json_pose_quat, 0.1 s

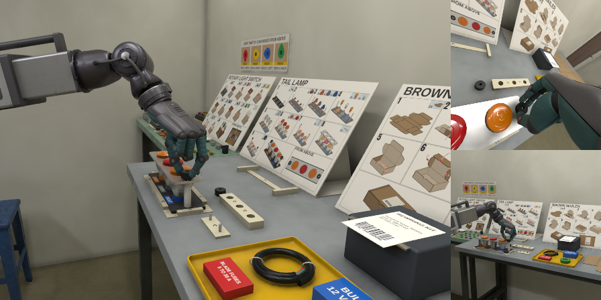R 712 -82 90, 0 2 -100, 87 -49 0, 18, tips 14 31 121, 24 63 123, 7 64 123, -8 29 68, -16 30 59. Base. Camera 727 -732 282, 9 97 -23, 100 -9 3
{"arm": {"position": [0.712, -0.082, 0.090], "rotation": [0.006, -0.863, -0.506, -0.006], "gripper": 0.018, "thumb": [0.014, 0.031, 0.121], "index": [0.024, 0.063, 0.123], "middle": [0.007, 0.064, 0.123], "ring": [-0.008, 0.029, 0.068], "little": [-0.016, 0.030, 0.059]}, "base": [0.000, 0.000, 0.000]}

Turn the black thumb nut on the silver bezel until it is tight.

{"arm": {"position": [0.712, -0.081, 0.090], "rotation": [0.002, -0.957, -0.290, -0.003], "gripper": 0.003, "thumb": [0.016, 0.042, 0.118], "index": [0.023, 0.059, 0.122], "middle": [0.006, 0.055, 0.120], "ring": [-0.008, 0.029, 0.064], "little": [-0.016, 0.031, 0.057]}}
